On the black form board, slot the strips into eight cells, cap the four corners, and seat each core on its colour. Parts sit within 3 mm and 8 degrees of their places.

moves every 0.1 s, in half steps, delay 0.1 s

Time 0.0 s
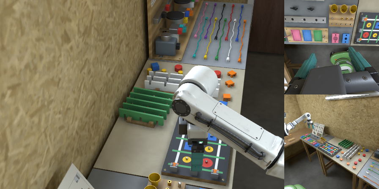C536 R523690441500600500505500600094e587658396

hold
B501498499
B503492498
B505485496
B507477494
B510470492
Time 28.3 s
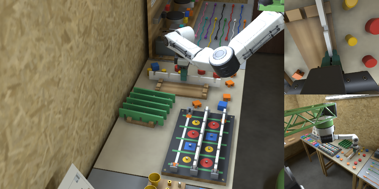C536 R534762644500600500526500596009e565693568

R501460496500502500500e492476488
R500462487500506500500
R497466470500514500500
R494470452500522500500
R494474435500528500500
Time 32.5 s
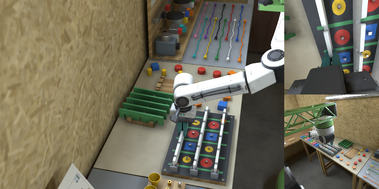C536 R524761542500600500596500474009e600672525

hold
hold
R500500500502500499513
R500498500
hold
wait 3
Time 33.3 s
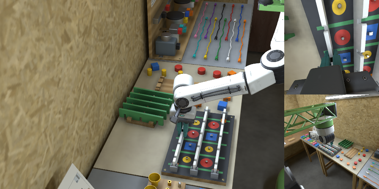C536 R524761542500600500596500474017e600673525

hold
hold
R502482499
R500462500e502472491
R498446501500498500500
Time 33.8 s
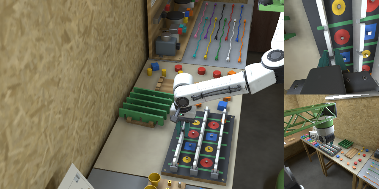C536 R524759542500600500596500474022e600673525

R497440503500496500500
R492444509500488500500
R484454515500478500504
R475470522500470500500
R472482525500464500500
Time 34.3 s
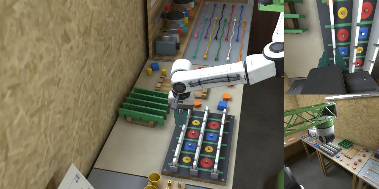C536 R521745544500600500599500485022e599665523

R470492525500462500500e467498516
R470498527500462500500e467496516
R470504525500462500500
R470508525500460500500
R470508527500460500500
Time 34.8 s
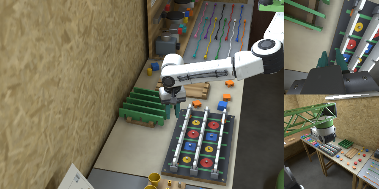C536 R513744551500600500598500521026e591664527

R470508527500462500500
R470508525500462500500
R470510525500462500500
R470510527500462500500e469502524
R470510525500462500500
